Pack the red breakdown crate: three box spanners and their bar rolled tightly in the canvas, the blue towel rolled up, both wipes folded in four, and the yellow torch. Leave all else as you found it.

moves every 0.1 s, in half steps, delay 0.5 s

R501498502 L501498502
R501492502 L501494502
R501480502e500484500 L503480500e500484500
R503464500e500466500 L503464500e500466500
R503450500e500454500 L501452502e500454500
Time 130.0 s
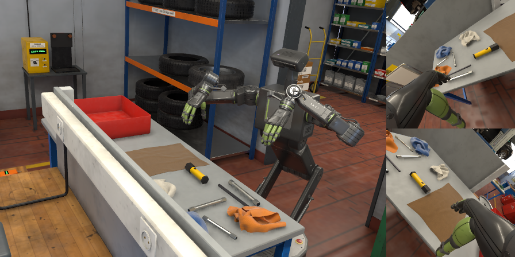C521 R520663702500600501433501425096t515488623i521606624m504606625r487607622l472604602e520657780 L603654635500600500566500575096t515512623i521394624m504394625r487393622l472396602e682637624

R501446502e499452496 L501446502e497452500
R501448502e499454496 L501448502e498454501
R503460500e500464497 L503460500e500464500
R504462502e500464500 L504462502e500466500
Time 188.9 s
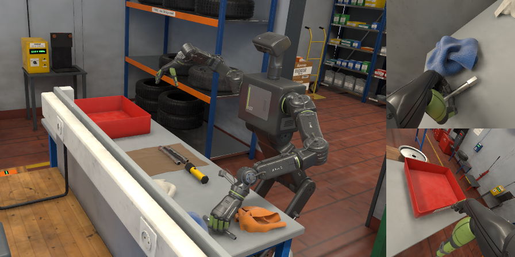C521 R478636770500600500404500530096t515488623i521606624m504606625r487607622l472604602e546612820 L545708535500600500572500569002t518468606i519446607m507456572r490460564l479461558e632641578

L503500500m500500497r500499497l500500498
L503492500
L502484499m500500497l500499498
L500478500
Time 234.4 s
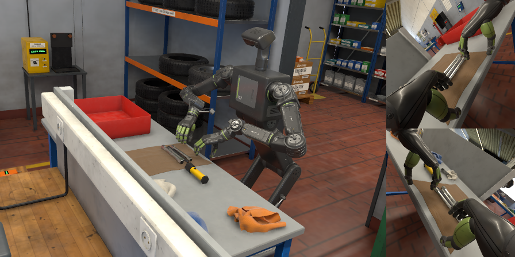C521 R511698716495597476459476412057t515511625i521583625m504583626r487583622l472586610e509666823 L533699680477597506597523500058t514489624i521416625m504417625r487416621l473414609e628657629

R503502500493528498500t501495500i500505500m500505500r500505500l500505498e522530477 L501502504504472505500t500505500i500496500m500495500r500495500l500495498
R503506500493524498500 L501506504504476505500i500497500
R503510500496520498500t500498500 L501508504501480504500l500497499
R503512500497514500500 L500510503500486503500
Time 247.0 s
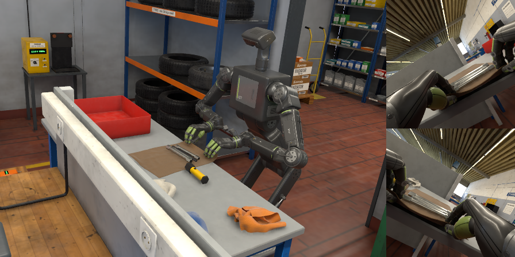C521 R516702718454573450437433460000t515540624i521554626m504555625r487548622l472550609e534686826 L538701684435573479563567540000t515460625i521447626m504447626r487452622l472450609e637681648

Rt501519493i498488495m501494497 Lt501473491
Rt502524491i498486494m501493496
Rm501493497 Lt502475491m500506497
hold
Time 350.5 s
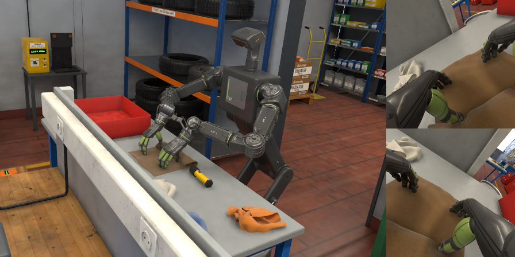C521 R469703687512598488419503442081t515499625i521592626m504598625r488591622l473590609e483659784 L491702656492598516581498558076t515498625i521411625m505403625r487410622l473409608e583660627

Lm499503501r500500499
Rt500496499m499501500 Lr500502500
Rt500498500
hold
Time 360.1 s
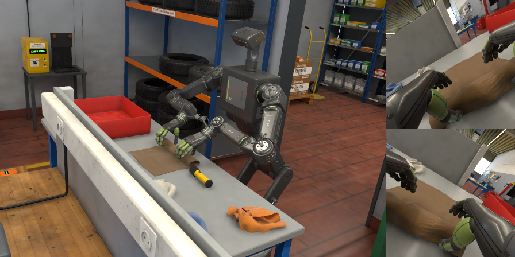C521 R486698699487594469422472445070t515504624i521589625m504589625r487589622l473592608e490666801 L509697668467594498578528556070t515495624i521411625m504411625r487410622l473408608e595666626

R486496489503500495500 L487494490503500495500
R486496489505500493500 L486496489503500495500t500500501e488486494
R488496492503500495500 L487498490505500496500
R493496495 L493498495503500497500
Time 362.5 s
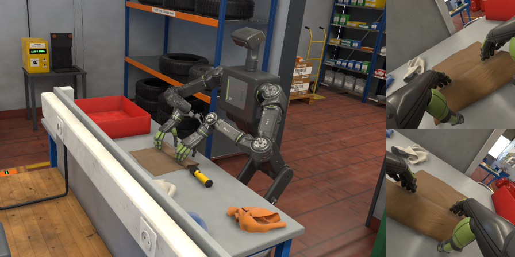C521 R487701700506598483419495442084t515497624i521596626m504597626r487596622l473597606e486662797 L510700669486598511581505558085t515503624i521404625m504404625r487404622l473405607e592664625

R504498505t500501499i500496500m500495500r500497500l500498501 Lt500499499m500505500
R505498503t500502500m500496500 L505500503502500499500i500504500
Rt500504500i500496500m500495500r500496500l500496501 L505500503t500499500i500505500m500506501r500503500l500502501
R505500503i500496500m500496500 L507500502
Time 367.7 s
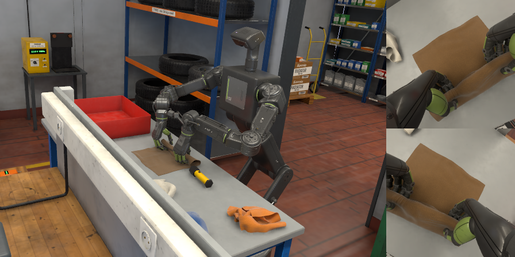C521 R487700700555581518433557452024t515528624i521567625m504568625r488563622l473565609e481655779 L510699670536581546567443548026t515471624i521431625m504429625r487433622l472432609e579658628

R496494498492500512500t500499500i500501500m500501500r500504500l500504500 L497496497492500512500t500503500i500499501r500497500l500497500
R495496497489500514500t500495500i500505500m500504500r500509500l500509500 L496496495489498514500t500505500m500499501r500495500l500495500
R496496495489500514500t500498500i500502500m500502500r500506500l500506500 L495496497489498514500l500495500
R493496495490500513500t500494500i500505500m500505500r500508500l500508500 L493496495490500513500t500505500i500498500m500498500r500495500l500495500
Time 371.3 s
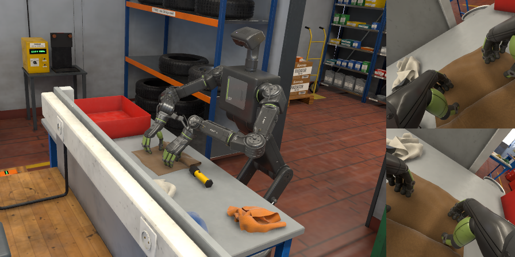C521 R471703689518598491419509442043t515518624i521576626m504575625r488575622l472577609e483659784 L495702659498598520581490558039t515479624i521425625m504424625r487426622l473424609e584660626

R503504503t500495500i500504500m500512501r500511499l500504500 L503504500500500500500t500504500i500496500m500488500r500490500l500497500
Rt500494500i500504500m500512501r500510499l501501500 Lt500507500i500495500m499486500r500489499l500496500
R503504503t500493500i500504500m500512501r500508499l500503499 L503504500500500500500t499508500i500496500m499488501r500491499l500496499
R504504505500500500500t500493500i500504500m500513501r500500501l500504499 L503504500t500509500i500496500m499488501r500491499l500496499
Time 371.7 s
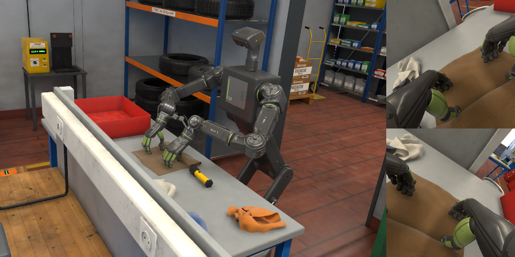C521 R472703689516598490419508442053t515512624i521582625m504580624r488580622l472584609e483659785 L495702659496598518581492558052t515487624i521419625m504422625r487420621l472416609e584660627

Rt500492499i500505500m500514500r500499501l499506498 L503504500500500500500t500510499i500495500m500486500r500496500l500496498
R503504503t500493499r500498501 Lt500510499m500486500r500502501
R503504503t500492499i500504500m499512500r500501500l500504498 L503504500500498500500t500510499i500496500m500486500r500502501l500497499
R503504503m499510500 L503504500t500508499i500497500m499487500
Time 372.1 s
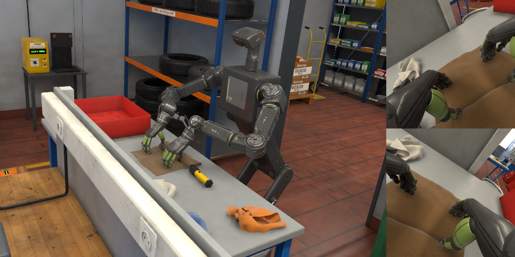C521 R472703689515598489419506442064t515507625i521587625m504587624r488593621l473589609e483659786 L496702659495598518581494558064t515491624i521414625m504412624r488410621l472411609e584661626

R504504505500502500500t500492499i500504500m499511500r500503500l500503498 Lt500510499i500496500m499486500r500498500l499494497
Rt500494499
Rt501492499i500504500m499509499r500504500l499506497 Lt500511498i500496500m499485499r500496500l500496498
R503504503 L506506501500500500500m499485499
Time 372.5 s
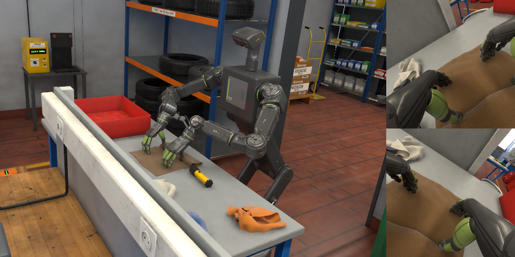C521 R473703690514598489419505442078t515501624i521592625m505595625r488594622l472594608e483659786 L496702659494598517582495558078t515500624i521408625m504406624r488403621l473408608e584661626

R505504503t500491498i500504500m499507499r500504500l499506497 Lt500512497i500496500m499482498r500496500l500494497
Rt500492498l499506497
R505504503500500500500t500491497i500503500m499508500r500504500l499506497 L504504502t500510496i500497500m500491498r500496500l499495497
Ri500502500m499507500 Lm500493499
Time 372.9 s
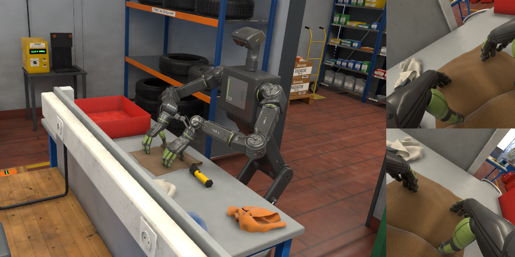C521 R473703690514598488419504442088t515496624i521596625m504602625r488597622l473594607e483659787 L496702659493598517581496558085t515503625i521404625m504403625r488403621l472405607e585661627

R505504503t500491496i500503499m499507499r500504500l500506497 L504504502t499509496i500497499m500493499r500496500l499494497
R507504505t500493497m499504499r500503500 L504502502500500500500m500501500
Rt500496499 Lt499505498m500503500
Rt501499500m500501500 Lt500502499m500505501
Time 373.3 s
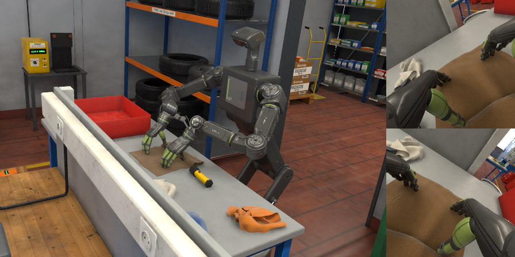C521 R473703690514598488419504442095t515493624i521601625m504604625r488600622l473596606e483659787 L496702659493598516581496558096t515509624i521399625m504392625r487399621l473402606e585661626

Rt500501501 L505502503t500499500m500505501
Rt500502501m500500501 Lt500496502m500505502
R503504503501500502500t500503501m500499501 Lt500495502m500506502
Rm500498501 Lt500493502m500506502
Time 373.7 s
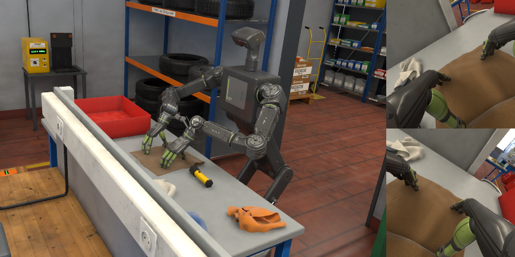C521 R473703690513598488419504442096t516488622i521602625m504610625r488605622l472602603e484660787 L496702659493598516581496558096t515515621i521398625m504386624r487395621l472398603e585661626

Rt500502500m500497500 Lt500496501m500507501
Rt499499500 Lt500500501m500507501
Rt499497500m500496501 Lt500502500
Lt500502500m500506501
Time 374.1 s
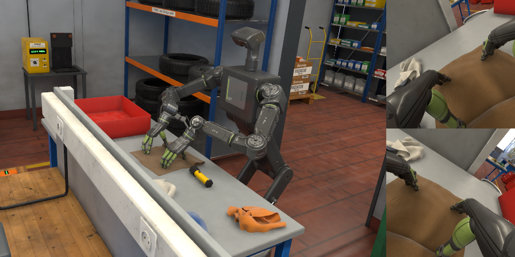C521 R474703690513598488419504442096t516490623i521601626m504610625r488606622l472604603e484660787 L496702659493598516581497558096t515515621i521398625m504390624r487394621l472396602e585661626

Rm499496501
Rt500498500m499495501
hold
hold
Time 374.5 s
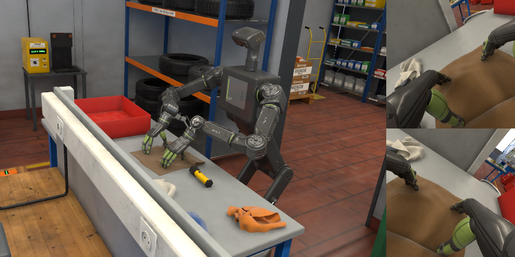C521 R474703690512598488419503442096t516492623i521601626m504609625r488606622l472604603e484660787 L496702659492598516581497558096t515509623i521398625m504393625r487394621l472396602e585661626

Rm500495501 Lm499504502
Rt499498500
hold
Lm500503501
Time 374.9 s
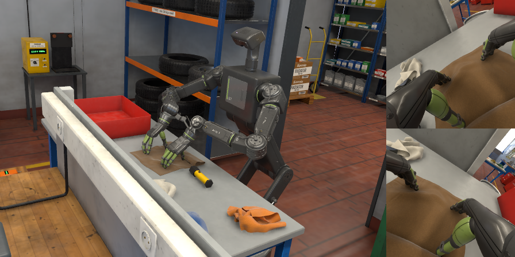C521 R474703690512598487419502442096t515490624i521601626m504607625r488606622l472604603e484660787 L496702659492598516581497558096t515511623i521398625m504395625r487394621l472396602e585661626

hold
hold
R495490497500500500500i500503499 L493492495500500500500l500501500
R486478489t500501500i500501499m499494500r500497500l500498501 L484480487t500496501i500498499m500501500r500504500l500503502
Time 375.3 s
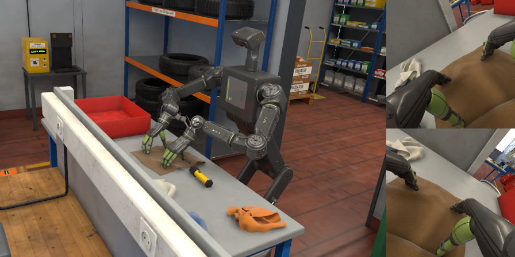C521 R474703690512599487419502442096t515489623i521601626m504605625r488606622l472604603e484660787 L496702659492598516581497558096t515511623i521398625m504395626r487394621l472396602e585661626

R479474484498500501500t500502501m500498500 L476476483498500501500t500498501i500499500m500501499r500503500l500502501
R476480483t500506502i500498500m500498500r500495500l500497502 L476480483t500495501i500502500m500502499r500505500l500502501
R475488482t500508502i500501500m501500500r500494500l500496502 L476486483t500497501i500499500m500498500r500504500l500503502e485484497
R475492482t500506501i500502499m500497500r500496500l500499500 L475492482t500492502i500501500m500499500
R476498483498500501500i500502499r500497500l500499501 L475498482t500496500i500502500m500504500r500503500l500499500
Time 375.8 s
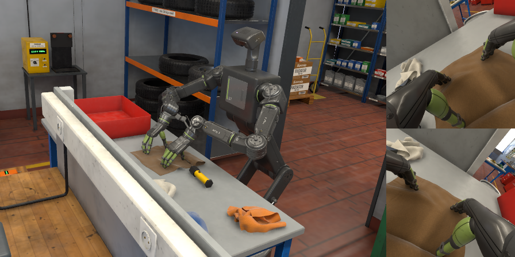C521 R473703690512599487419502442096t515488623i521602626m504603626r488606622l472604603e483660787 L495702659492599515581498558096t515511623i521398625m504397626r487394621l472396603e585661626

R477502485t500502500i500501499m500496500r500497500 L477502485500500503500i500505500m500503500r500504500l500501501
R481504487l500497502 L481506487t500500499m500504500r500503500l501503501
R488506489t500503499i500499498m500497499r500497500l500499501 L487508490t500498500i500503500m500504500r500503500
R492512494t500503501i500506499m500500499r500499500l500497501 L492512494t500498500i500503500
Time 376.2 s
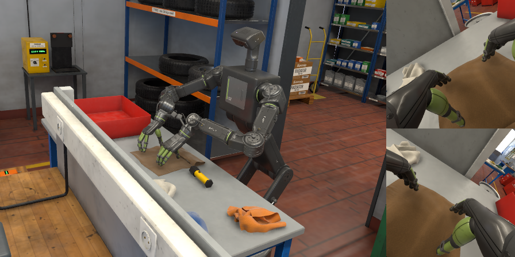C521 R467699686511599487419502442090t515493625i521597627m504600626r488601622l472600604e482658783 L490698655491599515581499558094t515508624i521400626m504398626r487399621l472399604e582658626

R495516497t500502499i500505498m500497500r500498500l500497501 L496514495t500497500i500504500m500504500r500503500l500502501
R497518497498500501500t500502500i500500499r500498500l500497501 L499516498t499500500i500499500m500499500
R499516498t500501499i500493499 L499516498498500501500t500493501i500503501m500502500l500502501
R501510502t500501500i500504499m500498500r500498500 L500510500t500498500i500501500m500501500r500504500l500504502
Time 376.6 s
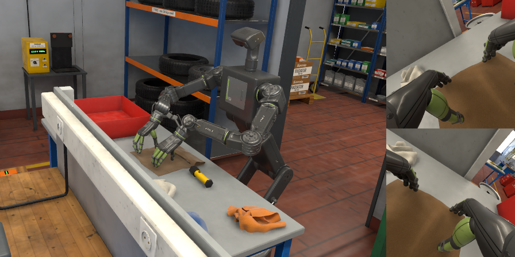C521 R463699683511598486419501442084t515497625i521595627m504597626r488597622l472600605e482657780 L485698651491598514581499558086t515503625i521403626m504400626r488403621l472400605e579658627

Rt500509500i500502499m500496500r500498500l499502499 Lt500490500i500506500m500502500
Rt499500500i500501499m500500501r499500500l499504499 Lt500484500i500508500m500504500
Rt500498499i500498499r500501500 Lt500503499i500497499m500501500r500499500l500499500
Rt500497500i500498499m500499501r500499500l499502499 Lt500505499i500498499r500500501l500501500
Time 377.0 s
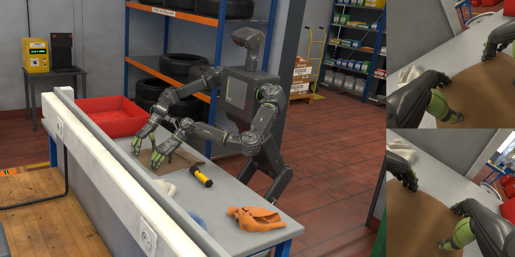C521 R460703681511598486419500442080t515501625i521597627m504594625r488594622l473592608e483659778 L483702650490598514581499558080t515500625i521407626m504405626r488406621l472404607e579659628

R505506503i500498500l500501500 L505506503t500511499m499503501r500499500l500499500
Rt500503500i500496500m500497500r500496500l500499500 L507506505t500503500i500502500m499505501r500501500l500501500
R507506505i500496500 L507506505t500494500i500503500m499503500r500504500l500501500
R509506505t500504500m500495501r500496500l500498501 L508506504t500496500i500504500m500505500r500503500l500501500
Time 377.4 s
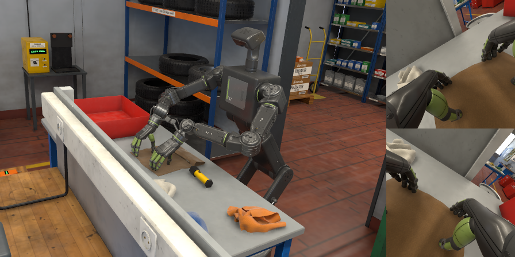C521 R460704681509598485419499442074t515506625i521597626m504592625r488592622l473590609e483659779 L482703649489598513581501558068t515491625i521411626m505406625r488410621l472408608e579659628

R509506505502500499500i500496500m500495501 L509506505m500506501
R508506506t500504500i500496500m500495501r500496500l500496501 L509506505t500498500i500503500r500503500l499499499
R508506506i500496500m499495500e497496503 L508506504m500506501
R508506506t500504500i500496500m499500500r500496500l500496500 L508506504t500496500i500504500r500504500l499499499
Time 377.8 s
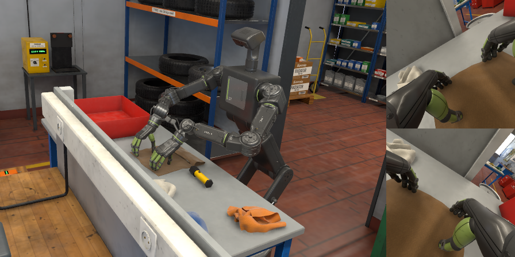C521 R460703681509598485419499442075t515503625i521594626m504592625r488591622l473592608e483659779 L482703650489598513581502558075t515497624i521409625m504406625r488409622l473410609e579659628

R508506506i501496500 L508506504m500505500l499498499
Rt500504500i500498500m500498500r500497500l500498500 L508506504t500497500m499501500r500504500l499500498
R505506506t501513499i500495500m500494500r500498500l500498500 L509506505t500488499i500507500m499504500r500504500l499501498
R506506508t500504500m500489501r500496500l500497500 L509506505502500499500t500496500i500504500m499505501r500504500l499497498
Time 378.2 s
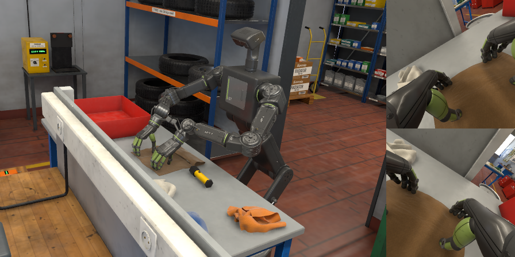C521 R461703681509598485419498442067t515507625i521589626m505589625r488587622l473589609e483659779 L483703650489598513582502558067t515493624i521413625m504410625r488413622l474415610e579660628

R508506506i500495500m500495501l500497500 L508506504m500505501l499500499
R508506506t499499500i500496500m500495501r500496500l500496500 L508506504t500501500i500502500m500505501r500503500l500503500
R508506506m500495501 L509506505m500505500
R508506506502500499500t500503500i500496500r500496500l500496500 Lt500497500i500504500r500504500l500505500
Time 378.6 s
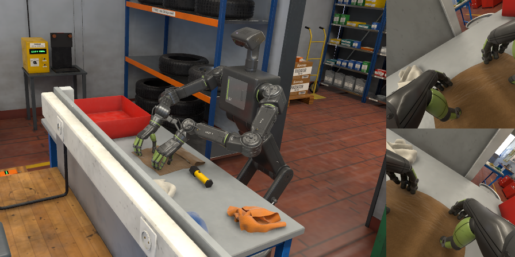C521 R462704682509598485419498442061t515510624i521584626m504590625r488583622l473585609e483659780 L484703651489599513582502558060t515489624i521417625m505412625r488417622l473417611e580660628

R508506506l500498500 L507506505m500505500
Rt500504500i500496500m499495500r500496500l500497500 L508504506t500496500i500504500m500504501r500504500l500504500
R506506508m499495500 L509504505m500504501
R508506506t500504500i500496500r500496500l500496500 L509506505t500496500i500504500m500504501r500504500l500503500
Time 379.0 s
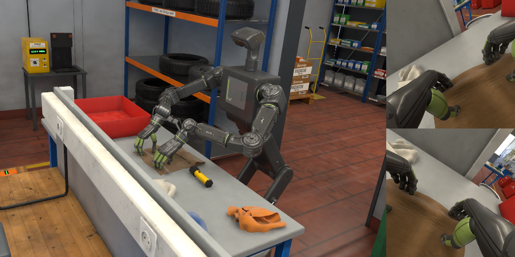C521 R463704682509598485419498442051t515515624i521579626m504583625r488579622l473581609e483659781 L485703651488598513582502558051t515484624i521421625m504415625r488421622l472418609e581660628

R508506506m500496500 Li500502500m499504500l500502500
Rm500496501 L507506505m499504500
Rt500503499i500497499m500500501r500496500l500496500 Lm500504500
Rt501513497i500492498m500498500r500496500l500495500 Lm500504501
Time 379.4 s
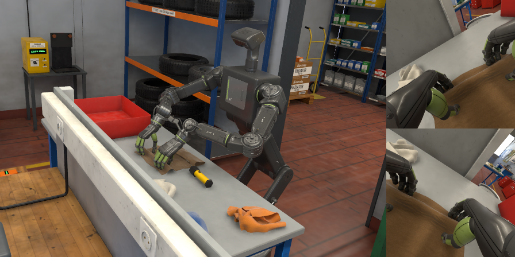C521 R463703683508598485419498442044t515518624i521575626m505579625r488575622l472578609e483659781 L485703652488598513582502558044t515482624i521425625m504420624r488424622l472423609e581660628

Rt501520495i500488497m500496499r500496500
Rt501514497i500492499 Lt500492499i500504500m500500501r500503500l500504500
R505504503t500505499i500497500m500497500r500497500l500498500 Lt501483496i500509499m500502500
Rt500498502i500500501m500498501r500497500l500497500 Lt501479494i500511497m500503499r500503500l500504500
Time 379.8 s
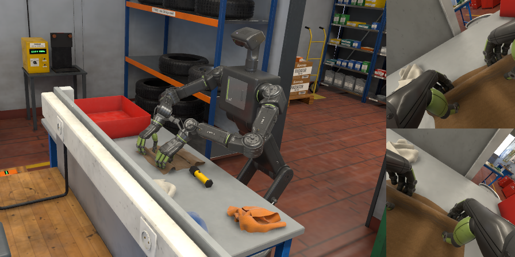C521 R464704683508598485419498442036t515522624i521571626m504574625r488572622l472574609e483659782 L486703653488598513582502558037t515478624i521429625m504424624r488428622l472426609e581661628

Rt499495502r500496500l500496500 Lt501488497i500507499m500504500r500504500l500503500
R503504503t499495502i500501501 Lt500500501i500501500m500502500l500503500
Rt500496501m500499501r500497500l500497500 Lt499507503i500498501m500501501r500504500l500503500
Rt500496501m500500501 Lt499507503i500498501r499503500l500503500
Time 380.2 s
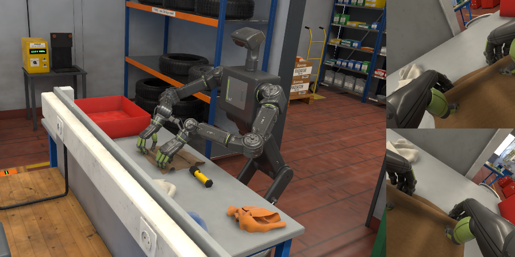C521 R464704684509599485419498442016t516536621i521562623m504571624r488568621l472569609e483659782 L486703653488598513582502558035t515478624i521429625m504427625r488429622l472426609e581661628

Rr500498500l500498500 L504504502t499505502l500503500
Rt500497501 Lt500504501i500499501r500502500
Lm500500501l500502500
Ri500501500 Lr500502500
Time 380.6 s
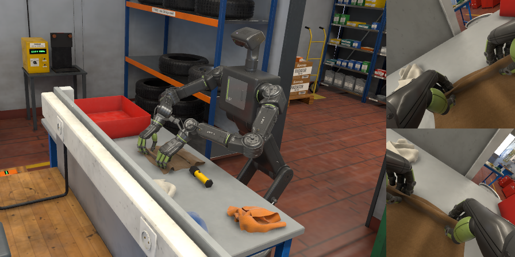C521 R464704684509599485419498442015t516535622i521561624m504568624r488564621l472566609e483659782 L486703653489598513582502558010t516460620i521439624m504431624r488434621l472431609e581661628

Rt500499500
Lt500501500
Rt500499500r500501500l500501500 L505504503t500502500i500499500r500499501l500499500
R504504505t500498500i500502500m500500501r500503500l500503500 Lt500503501i500498500m499501501r500497501l500497500
Ri500503500r500506500l500506500 L505504503t500504501i500497500r500495500l500495500
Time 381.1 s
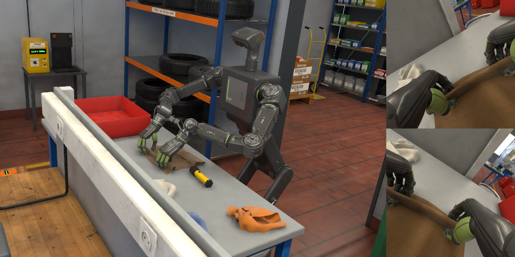C521 R464704684509599485419498442020t515530624i521562625m504568624r488561621l472563609e483659782 L486703653489598513582502558020t515468624i521436625m505431624r488437621l472435609e581661628

R507504505t500500501i500501500r500503500l501503500 L505504503t500501501i500500501r500497500l500498500
Rt500504500i500499500m500501501r500499500l501499500 L507504502t500497500i500502500m500499501r500501500l500503500
Rt501511498i500495499m500499500 L507504502t500498500i500501500m500499501r500501500l500501500
R504504505t502520494i500490498m500496500r500497500l500497500 Lt500498500i500503500m500503501r500502500l501502500
Rt502525490i500487496m500494498r500498500l500498500 L505504503t500497500i500504500r500503500l501502500
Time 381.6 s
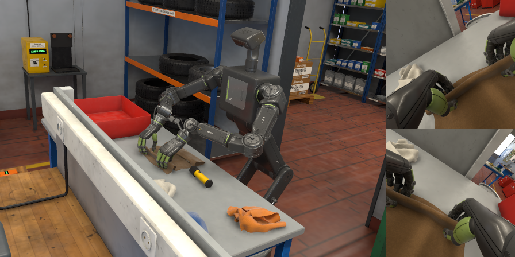C521 R464704684509599485419498442022t515528624i521564625m504568624r488563621l472565609e483659782 L487703653489598513582502558023t515471624i521435625m504432624r487437622l472434609e581661627

R504504505i500489497m500494499r500498500l500498500 Lm500504501l500503500
R504502505t501514494i500491497m500495499r499497500l500497500 L505504503t500496500i500505500m500504501r500504500l500504500
R504502505i499490497 L507504502i500503500m500504501
Rt502513494i499489496m500497499r500498501l500497500 Lt500496500i500504500m500504501r500504500l500504500
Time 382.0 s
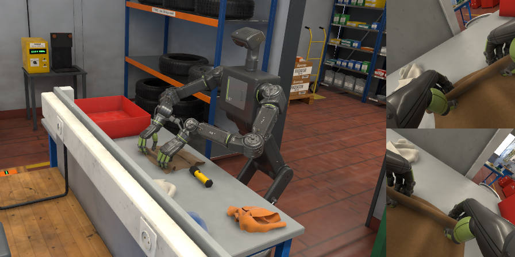C521 R465704684509598485419498442019t515532624i521564625m504567624r488564621l473566609e483660782 L487703653489598513582501558021t515470624i521436625m504433624r487436621l472435609e582661627

Rt502513494i499487496m500497500r500498501 L505504503m500504501
R504502505500500497500t502514494l500498500 L505504503t500494498i500504499m499500500r500505500l500506500
R504502505m500497500 Lt501483494i499510497m500503499r500505500l500505500
R504502505t502515493i499486495m500497499r500499501l500498500 Lt503474489i499515494m500505498l500505500
